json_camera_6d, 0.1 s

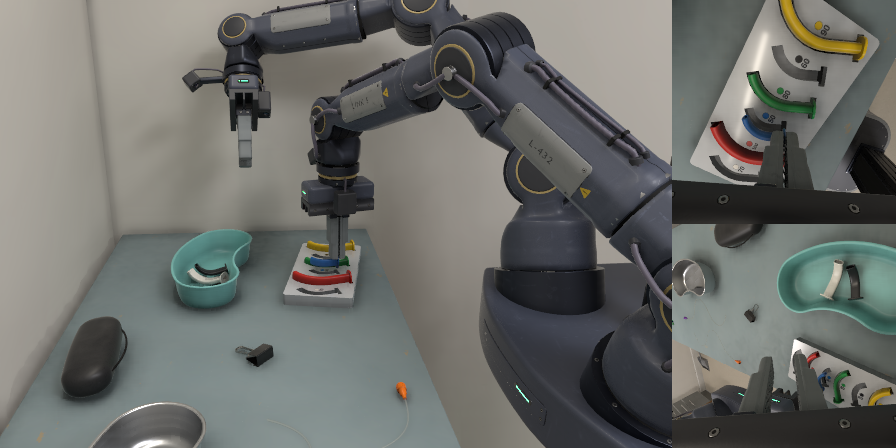R -148 -111 1012, 7 95 -31, -14 31 94, 20. L 2 45 1039, -1 94 34, 94 -10 32, 1. Camera 453, 1 -94 -34
{"right": {"position": [-0.148, -0.111, 1.012], "rotation": [-0.988, 0.025, -0.154, -0.138, 0.314, 0.939], "gripper": 0.020}, "left": {"position": [0.002, 0.045, 1.039], "rotation": [-0.339, -0.319, 0.885, 0.941, -0.105, 0.322], "gripper": 0.001}}

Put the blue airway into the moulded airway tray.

{"right": {"position": [-0.149, -0.111, 1.013], "rotation": [-0.988, 0.025, -0.153, -0.138, 0.313, 0.940], "gripper": 0.020}, "left": {"position": [0.002, 0.047, 1.040], "rotation": [-0.339, -0.320, 0.885, 0.941, -0.106, 0.322], "gripper": 0.003}}
